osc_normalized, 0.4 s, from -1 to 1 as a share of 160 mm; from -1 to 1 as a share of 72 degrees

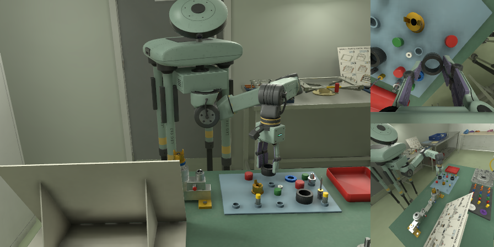R 627 83 914, 0 0 -100, -96 -28 0, 48. Base. Camera 1548 -451 1425, -92 24 -32, 27 96 -5

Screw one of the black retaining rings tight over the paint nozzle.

[0.020, -0.424, 0.378, 0.000, -0.002, 0.181, 0.29, 0.000, 0.000, 0.000]
